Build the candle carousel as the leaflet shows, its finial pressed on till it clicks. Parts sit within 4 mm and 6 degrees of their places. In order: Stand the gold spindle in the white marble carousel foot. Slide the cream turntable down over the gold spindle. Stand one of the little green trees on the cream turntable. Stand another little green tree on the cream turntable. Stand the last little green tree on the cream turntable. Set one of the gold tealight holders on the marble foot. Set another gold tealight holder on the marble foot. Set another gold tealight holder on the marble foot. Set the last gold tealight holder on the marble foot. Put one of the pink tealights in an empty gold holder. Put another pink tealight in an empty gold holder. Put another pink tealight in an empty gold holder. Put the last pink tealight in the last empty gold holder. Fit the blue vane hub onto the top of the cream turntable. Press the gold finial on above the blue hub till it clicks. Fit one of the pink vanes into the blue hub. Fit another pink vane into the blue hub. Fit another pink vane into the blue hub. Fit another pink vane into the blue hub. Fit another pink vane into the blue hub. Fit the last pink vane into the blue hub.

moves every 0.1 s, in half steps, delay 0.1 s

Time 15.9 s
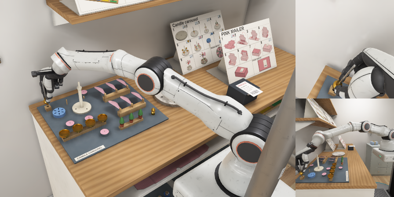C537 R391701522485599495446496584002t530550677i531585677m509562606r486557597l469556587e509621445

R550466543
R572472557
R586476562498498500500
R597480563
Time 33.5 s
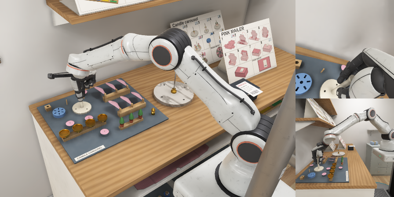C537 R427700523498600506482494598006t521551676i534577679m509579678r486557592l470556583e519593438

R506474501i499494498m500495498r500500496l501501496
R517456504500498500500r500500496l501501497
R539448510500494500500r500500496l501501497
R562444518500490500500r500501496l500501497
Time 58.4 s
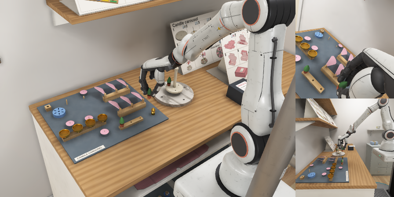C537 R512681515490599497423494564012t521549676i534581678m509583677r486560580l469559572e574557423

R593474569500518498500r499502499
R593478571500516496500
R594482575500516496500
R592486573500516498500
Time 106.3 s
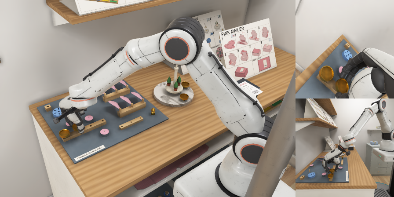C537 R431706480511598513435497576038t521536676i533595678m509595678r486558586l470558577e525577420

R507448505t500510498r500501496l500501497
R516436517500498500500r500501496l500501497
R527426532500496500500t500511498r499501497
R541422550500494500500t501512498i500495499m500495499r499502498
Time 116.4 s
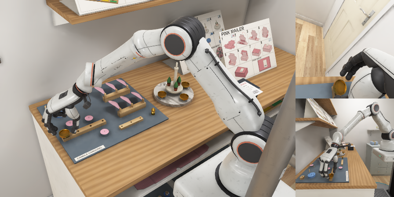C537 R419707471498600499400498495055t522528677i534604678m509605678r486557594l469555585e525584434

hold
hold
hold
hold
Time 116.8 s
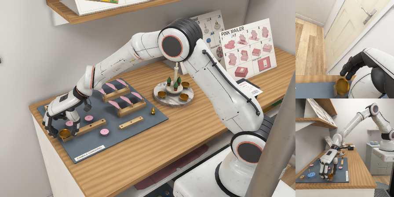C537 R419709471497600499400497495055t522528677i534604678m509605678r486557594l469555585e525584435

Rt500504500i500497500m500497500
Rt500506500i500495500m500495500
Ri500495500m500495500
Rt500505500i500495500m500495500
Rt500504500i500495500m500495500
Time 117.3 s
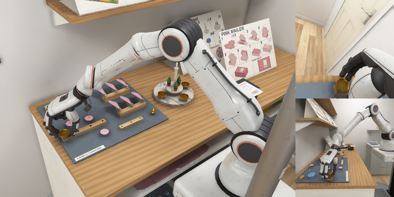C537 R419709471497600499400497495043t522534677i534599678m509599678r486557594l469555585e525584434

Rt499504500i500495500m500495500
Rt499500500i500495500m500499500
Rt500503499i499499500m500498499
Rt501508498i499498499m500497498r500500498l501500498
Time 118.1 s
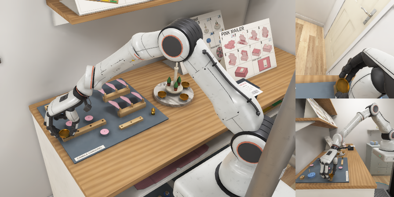C537 R419709471497600499400497495037t522537676i534595678m508596678r486557590l470556581e525584434

R502472500r500500496
R504470502i500495499r500501496l500501497
R509464513r499501496l500501497
R519462528r499501496l500501497
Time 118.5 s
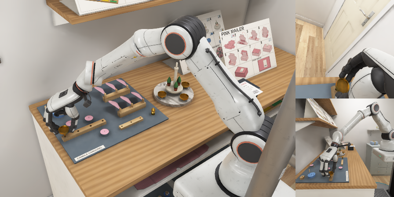C537 R420702472497600500400497495037t522537676i534595678m508596678r486558584l470558576e528581434

R533466549t500510498r499501497l500501497
R545470568r500502497l500501497
R556474581t500511498i499495499m500494499
R567478590t501512497r500502499
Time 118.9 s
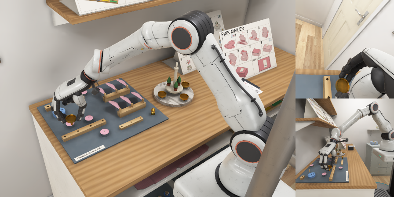C537 R429696485497600500400497495037t521537676i534595678m508596678r486559580l469559572e533579438

R573482593i499494498r499502499
R575486593m500494498
R577488591t501512498
R579490591
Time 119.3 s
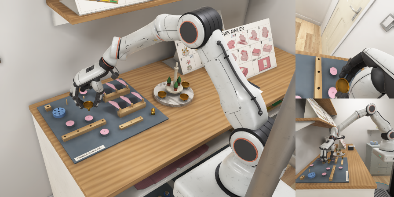C537 R443693503497600500400497494037t521537676i534594678m508596678r485561580l469559572e538579444

R581492589
R583496586
R585496586
R587496584
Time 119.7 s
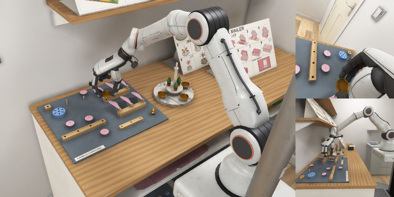C537 R463692525497600499400497494037t521537677i534594677m508596678r485561579l469559572e547582454

R588500582
R588502580
R588502578
R590502576
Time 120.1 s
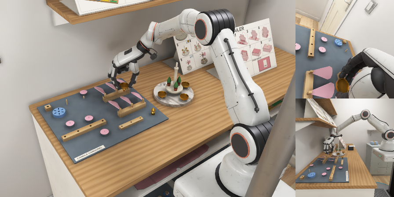C537 R482693542497600499400497494037t521537677i534594677m508596678r485561579l469559572e554587463

R594506573
R593508571
R595512571
R595514569
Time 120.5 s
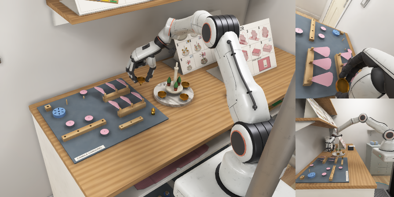C537 R500694556497600499400497494037t521537677i534594677m508596678r485561579l469559572e560592470

R593518563
R588522558502502498500
R577526549
R560528538
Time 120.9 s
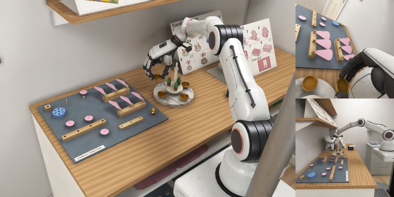C537 R520699570497600499400497495037t521537677i534594677m508596678r485561579l469559572e569604478

R543528528
R526524518
R513512509
hold
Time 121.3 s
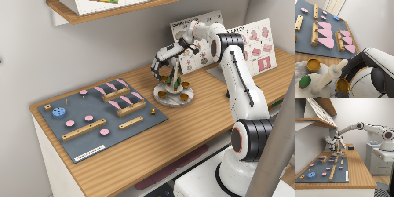C537 R529705576498600499400498495037t521537677i534594677m508596678r485561579l469559572e573614483

hold
R498498496
hold
hold
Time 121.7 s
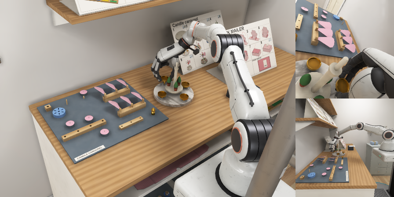C537 R529705576498600500400498495037t521537677i534594677m508596678r485561579l469559572e573614483

hold
R498496496
hold
hold
hold
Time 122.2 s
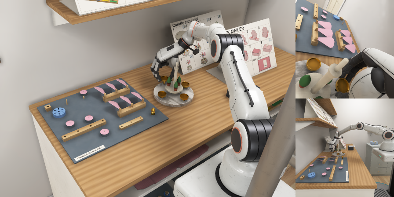C537 R528705576498600500400498495037t521537677i534594677m508596678r485561579l469559572e573614483

R502502496504500500500
R502506496508500499500
R502506496
R502506496
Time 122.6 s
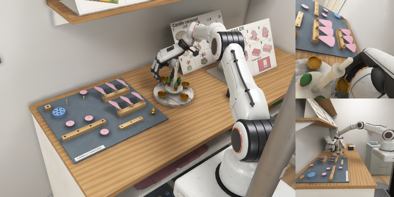C537 R529706576498600503400499495037t521537677i534594677m508596678r485561579l469559572e573611482

R502506498
R500506496
R500502496502500500500
hold
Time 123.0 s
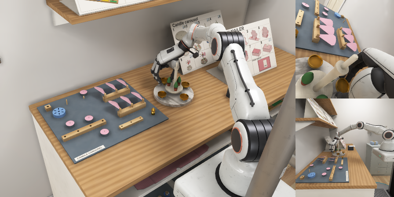C537 R529708575498600504400499495037t521537677i534594677m508596678r485561579l469559572e573611482

hold
hold
R500504498
R500512498
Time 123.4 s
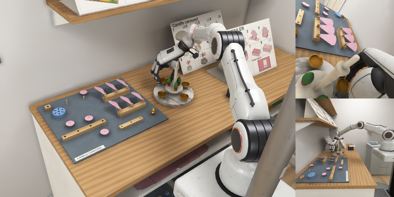C537 R529708575498600504400499495037t521537677i534594677m508596678r485561579l469559572e573611482

R500514498
R500508498
hold
hold
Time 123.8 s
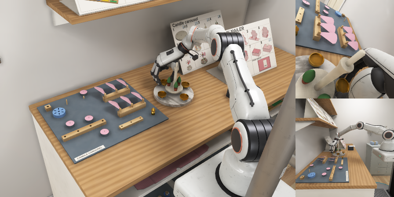C537 R529711576498600504400499495037t521537677i534594677m508596678r485561579l469559572e573612483

Rt501509498i499496499m500495498
R502498498t500503500i500499500m500498500
Rt500499500i500501500m500501500
R502496498t500499500i500501500m500501500
R500494498t500498500i500502500m500502500
R500490498t500498500i500502500m500502500
R500478496t500494500i500506500m500506500r500499502l500499502
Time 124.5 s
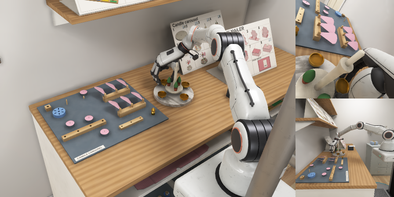C537 R529710576498600504400499495041t521534677i534597678m509598678r485561579l469559572e573612483

R495466494t500495500
R481452490t500497500r500497508l501497507
R462448482r500498506l501499504
R442448463498502500500i500501501l501498508
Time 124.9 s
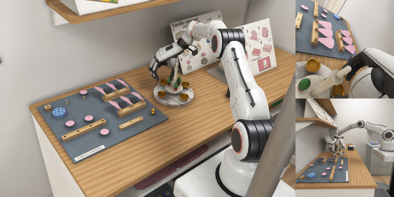C537 R525701574498600504400498495052t521530677i534602678m509603678r486558586l469557578e571606480

R427454447498504500500r500500503
R419462430i500501500r500500503l501499505
R416470418498504502500r500500503
R421482413498506502500r500500503
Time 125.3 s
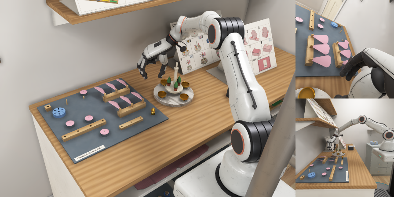C537 R507693560498600503400498498052t521530677i534603678m509603678r486558590l469555584e565592470

R425490407r500500503l501500501
R428496402498504500500
R432502402r500500502
R436506398498504502500
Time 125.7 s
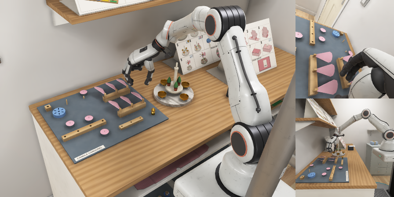C537 R491693540498600502400498502052t521530677i534603678m509603678r486558593l470555585e559580458

R442510399498504502500
R444514397
R446518395498502502500
R448520395498504502500
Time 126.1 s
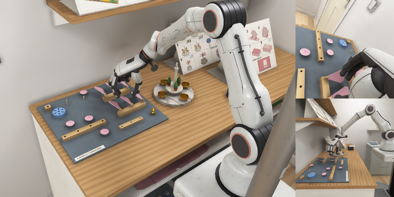C537 R479695520498600502400498504052t521530677i534603678m509603678r486558594l470555585e556574450

R452522396
R454526396498502500500
R456528400498504500500
R463526409
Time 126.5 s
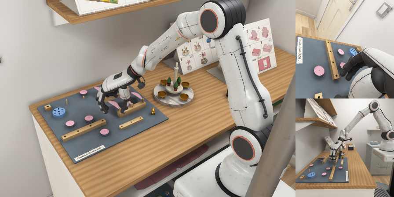C537 R466702495498600501400498508052t521530677i534603678m509603678r486558594l470555585e550569438

R468526421
R476522440
R484518457
R492510477
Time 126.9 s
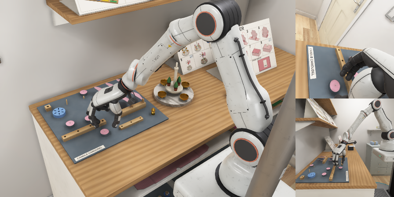C537 R460707482498600501400498508052t521530677i534603678m509603678r486558594l470555585e546569434

hold
hold
R504496500
R504500500
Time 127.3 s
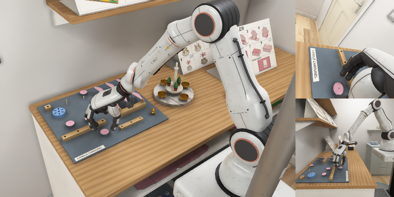C537 R459708481497600501400497508052t521530677i534603678m509603678r486558594l470555585e546569434

R502514502500502502500
R502528502
R504530500498500502500
R502520500
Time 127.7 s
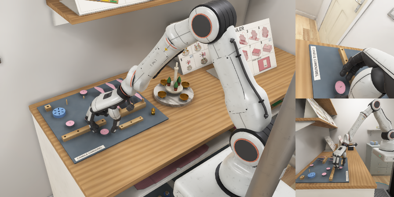C537 R460713481497600500400497509052t521530677i534603678m509603678r486558594l470555585e544571436

R502508500
hold
hold
R502498500
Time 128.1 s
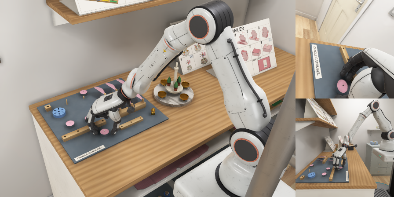C537 R460714481496600500400496508052t521530677i534603678m509603678r486558594l470555585e543572437

hold
R504500502
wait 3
Rt500506500i500495500m500494500
hold
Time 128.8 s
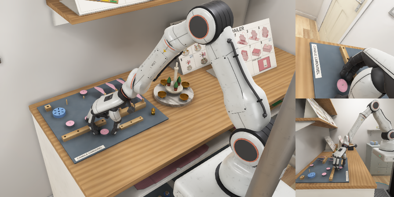C537 R460715481496600500400496508050t521531677i534602678m509602678r486558594l470555585e543572437

Rt500506500i500495500m500494500
Rt500505500i500495500m500494500
Rt500505500i500495500m500494500
Rt500505500i500495500m500494500
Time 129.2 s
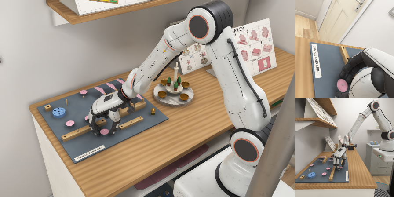C537 R460715481496600500400496508035t521538677i534595678m508593678r486558594l470555585e543572437

Rt500505500i500495500m500494500
Rt500500499i500495500m500499499
Rt500504499i499499500m500498499
Rt501509498i499499499m500497498r500500497l500501497
Rt501512498i499498499m500496499r500500496l501500496
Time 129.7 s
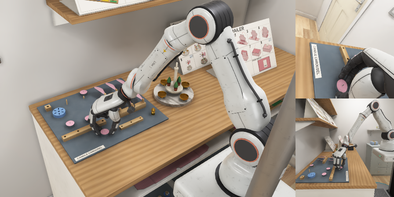C537 R460715481496600500400496508032t521538677i534592678m508591678r486558594l470555585e543572437

Rt501509498r500500496l501501496
R502488502t500507498r500500496l501501496
R504472504m500495498r500500496
R506456516r500501496l500501497
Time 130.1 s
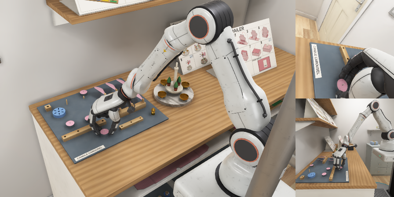C537 R460713482496600500400496508031t521540677i534593678m509592679r486557588l470557579e544571436

R511450535t500508498r500501496l500501497
R518450561t501509498i499496499r500501496l500501497
R528456586t501510498r500501496l500501497
R536464599m500495498r500501496l500501497
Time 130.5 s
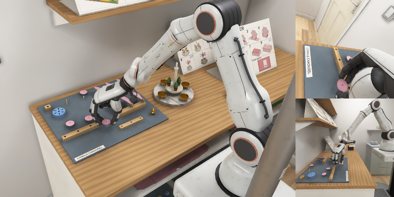C537 R463703491496600500400496508030t521540677i534593678m509591678r486558583l469558575e549569438

R542474606r499501497
R547478608r499502498l500501498
R553484607t500510498
R556486605
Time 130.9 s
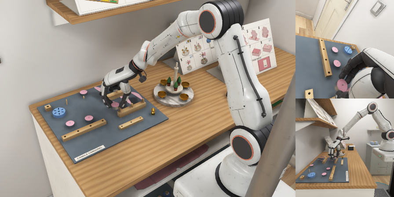C537 R472698515496600500400496508030t521540677i533593678m509591678r486560580l469560572e553574448

R560490605
R564492604
R568494600
R572496598
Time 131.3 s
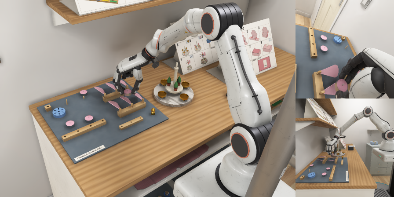C537 R484696534496600499400496508030t521540677i533593678m509591678r485560579l469560572e556579457

R573498593
R579502589
R585504586
R588508580
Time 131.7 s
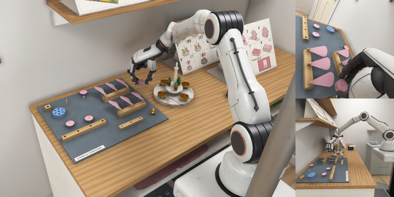C537 R500696555496600499400496508030t521541677i533593678m509591678r485560579l469560572e562589468

R587512572
R582518558
R573522545
R557522533
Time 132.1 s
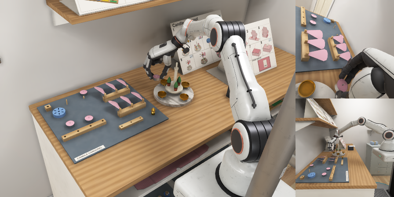C537 R522700572496600499400496508030t521541677i533593678m509591678r485560579l469560572e572603479

R540522520
R523518510
R508508503
R502498500
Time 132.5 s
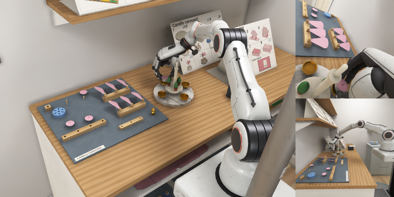C537 R529704576496600499400496508030t521540677i533593678m509591678r485560579l469560572e574608481

hold
hold
hold
hold
R498496496
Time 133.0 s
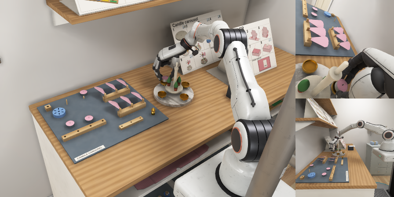C537 R530704576496600500400496508030t521541677i533593678m509591678r485560579l469560572e574608481

hold
hold
R500498496
hold
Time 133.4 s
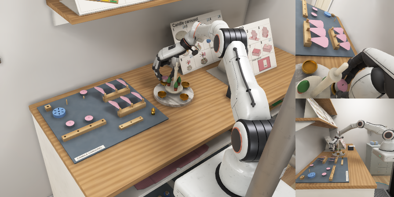C537 R529704576496600500400496508030t521541677i533593678m509591678r485560579l469560572e574608481

R500500498
R500506498500500498500
R500510498
R500510498500498498500
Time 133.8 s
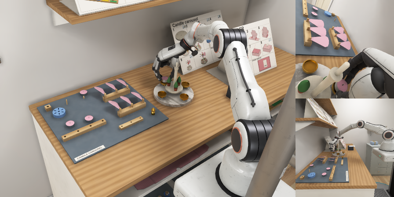C537 R529706576497600500400497508030t521541677i533593678m509591678r485560579l469560572e574609481

R500508498
R500506496
R500506496
hold
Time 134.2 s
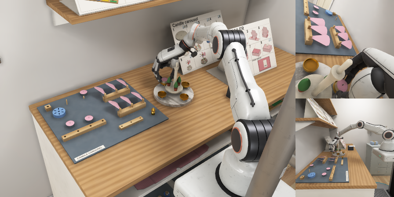C537 R529707576497600500400498508030t521540677i533593678m509591678r485560579l469560572e574610482

hold
Rt500507498i500496499m500497499
R502500498t500503500i500499500m500499500
Rt500499500i500501500m500501500
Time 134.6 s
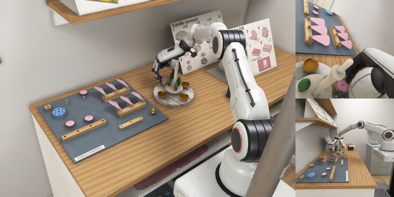C537 R529707576497600500400497508031t521540677i534593678m509591678r485560579l469560572e574610482

Rt500499500i500502500
R502498496t500498500i500502500m500502500
R500492496t500498500i500503500m500503500
R500480498t500495500i500505500m500507500r500499502l500499502
